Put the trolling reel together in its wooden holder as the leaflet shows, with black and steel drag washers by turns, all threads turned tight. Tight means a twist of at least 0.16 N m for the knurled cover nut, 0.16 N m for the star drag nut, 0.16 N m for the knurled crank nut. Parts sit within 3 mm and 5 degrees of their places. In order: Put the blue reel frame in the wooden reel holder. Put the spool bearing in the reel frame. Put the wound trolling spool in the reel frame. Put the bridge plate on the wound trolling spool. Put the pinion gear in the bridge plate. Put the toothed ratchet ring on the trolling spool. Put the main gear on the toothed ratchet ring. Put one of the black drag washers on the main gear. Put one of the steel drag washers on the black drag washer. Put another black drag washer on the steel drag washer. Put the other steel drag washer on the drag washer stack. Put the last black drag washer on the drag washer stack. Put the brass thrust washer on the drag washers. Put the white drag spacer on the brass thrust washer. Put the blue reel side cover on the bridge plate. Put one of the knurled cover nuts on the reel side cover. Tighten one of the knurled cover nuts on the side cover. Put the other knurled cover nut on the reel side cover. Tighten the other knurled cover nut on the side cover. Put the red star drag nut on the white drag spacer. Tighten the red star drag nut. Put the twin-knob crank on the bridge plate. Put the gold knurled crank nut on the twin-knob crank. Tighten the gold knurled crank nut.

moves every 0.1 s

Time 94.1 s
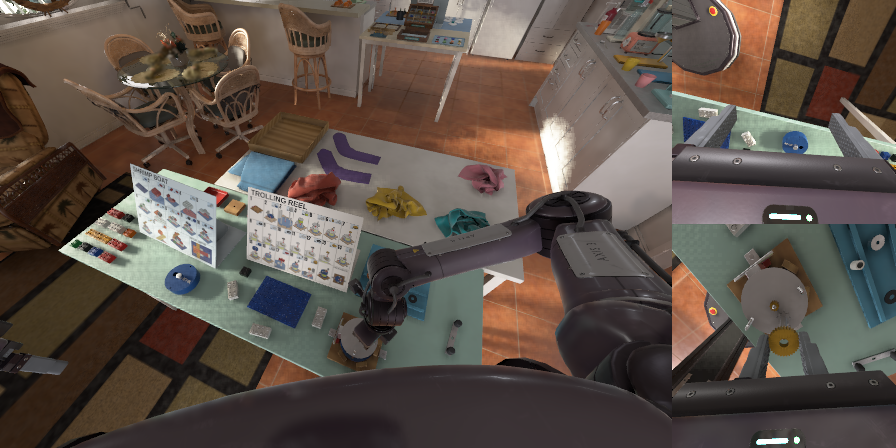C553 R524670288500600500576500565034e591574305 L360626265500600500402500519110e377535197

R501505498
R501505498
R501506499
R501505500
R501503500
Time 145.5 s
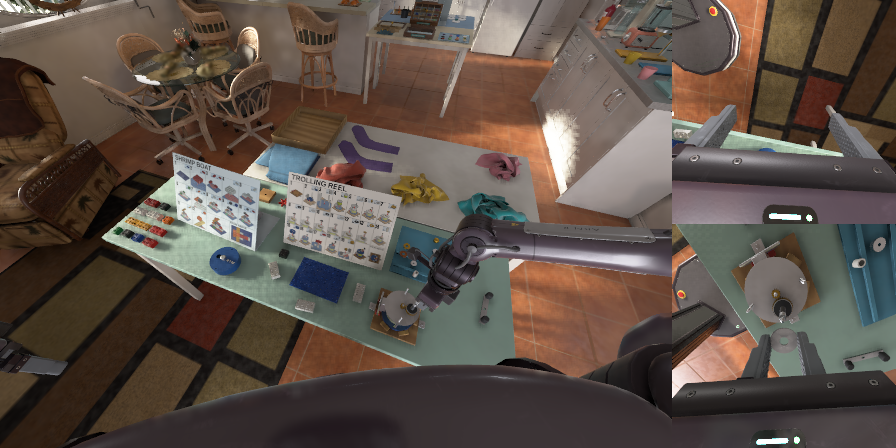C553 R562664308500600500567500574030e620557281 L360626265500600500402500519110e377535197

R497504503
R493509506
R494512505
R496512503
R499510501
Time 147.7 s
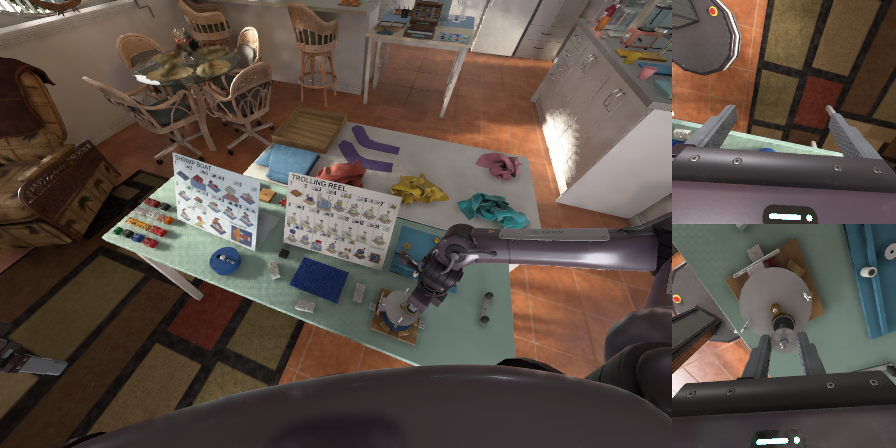C553 R559675310500600501567500574030e616562287 L360626265500600500402500519110e377535197

R501509499
R501519499
R501522499
R500520500
R500514500
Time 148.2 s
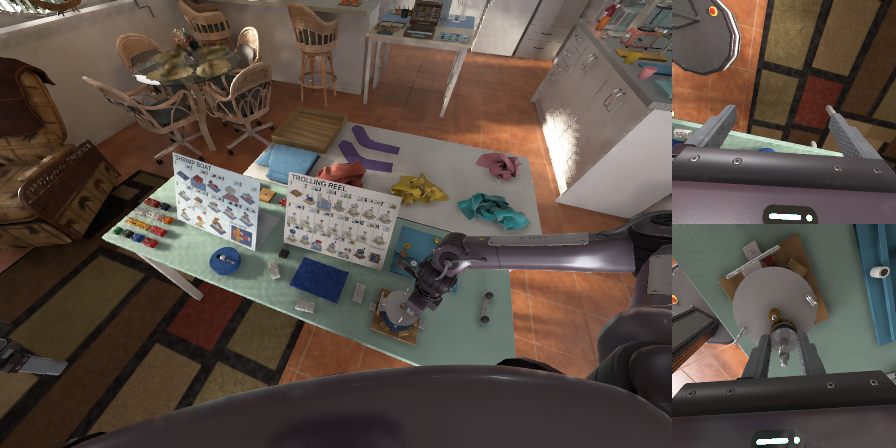C553 R559684310500600500567500574030e613566289 L360626265500600500402500519110e377535197

R501507499500500500511
R501503499
hold
hold
hold
hold
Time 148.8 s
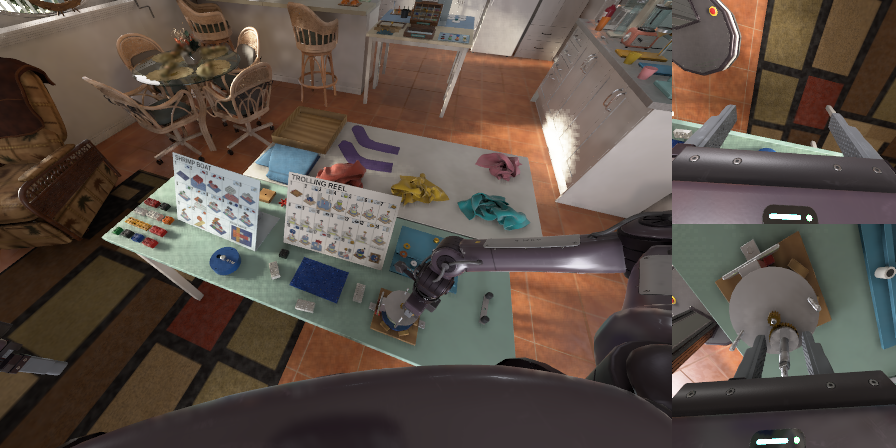C553 R559686310500600500567500574041e612567290 L360626265500600500402500519110e377535197

R501486499
R501473499e507486496
R501464500e509482494
R502461500
R509466507500503500500
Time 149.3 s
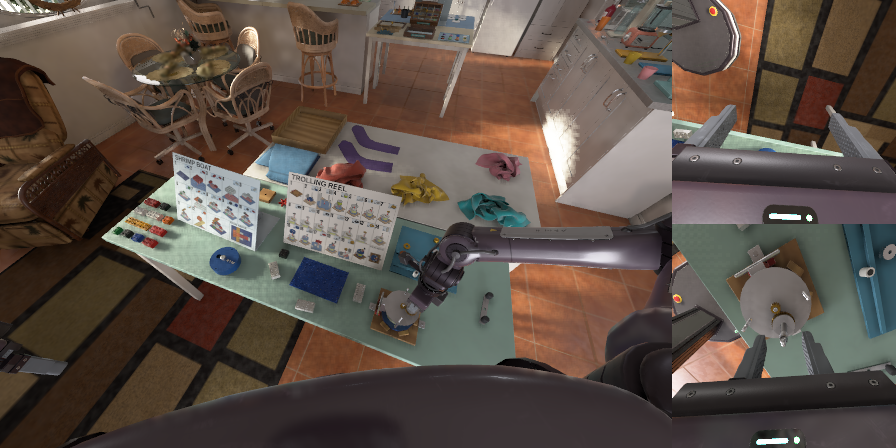C553 R559671310500600501567500574041e616560286 L360626265500600500402500519110e377535197

R518477516500507500500
R525495526499509500500
R528512532499510500500
R529531530500511500500
R527543526501512500500
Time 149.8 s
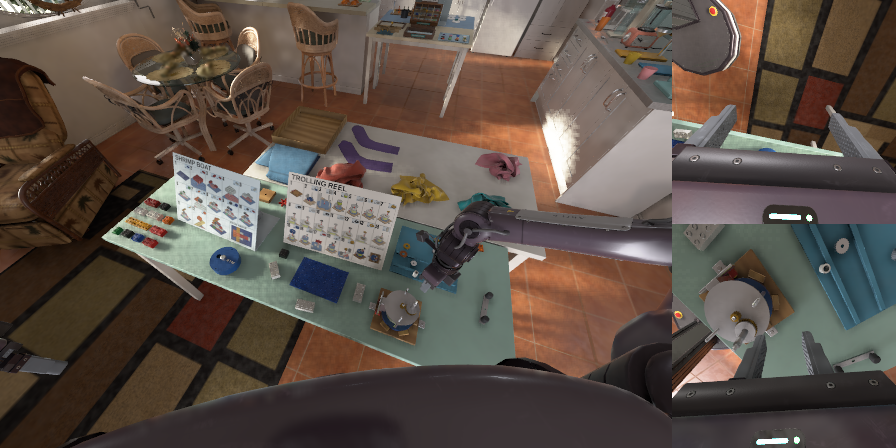C553 R570670323500600500577500563041e617560285 L360626265500600500402500519110e376535197

R521541517501510500500
R514530510501507500500
R507515504
R503504500
hold
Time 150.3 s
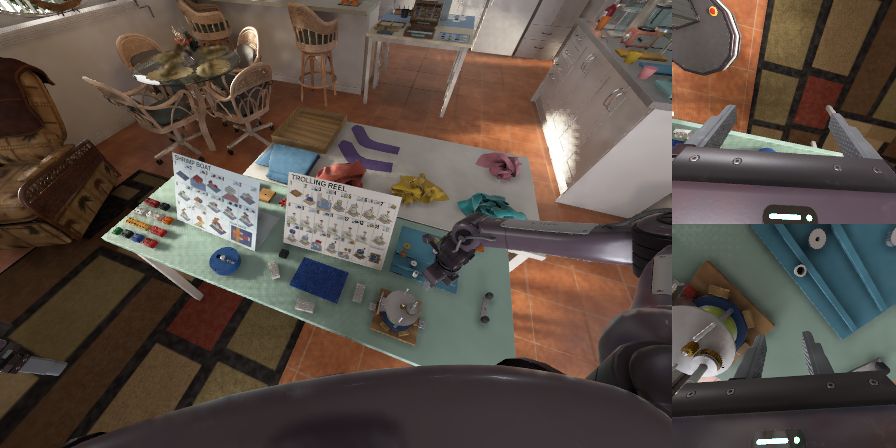C553 R578686330500600500585500553041e613565288 L360626265500600500402500519110e377535196

hold
B501499500
B505495501
B514486501
B525475501
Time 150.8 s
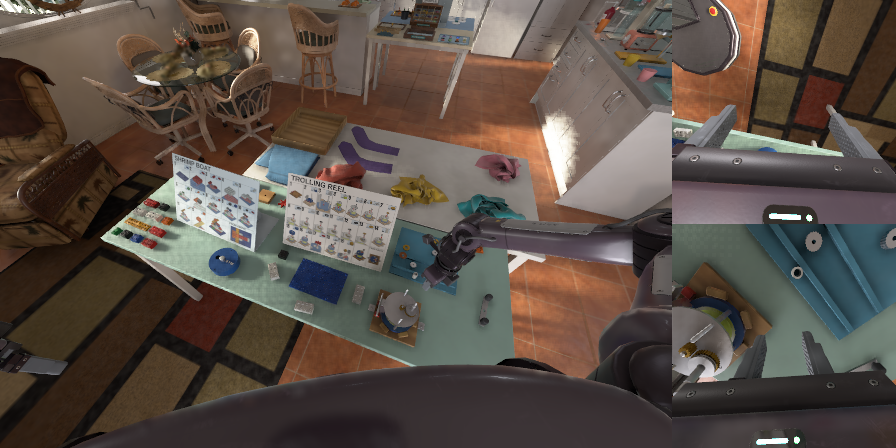C553 R578685331500600501585499553041e615565290 L361627266500600500402500519110e378536199

B534467502
B539462503
B542459502
B542458502
B538462502
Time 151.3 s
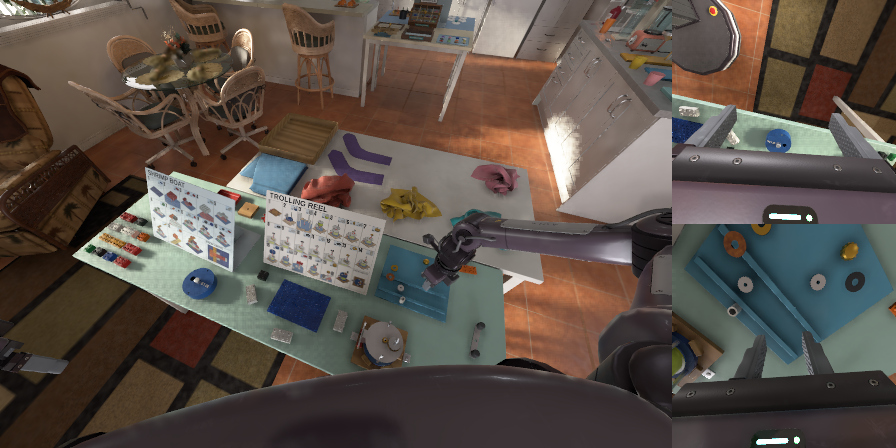C553 R578686329500600500585500553041e613565287 L360626265500600500402500519110e376535196

B532468502
B524476502
B515485501
hold
hold
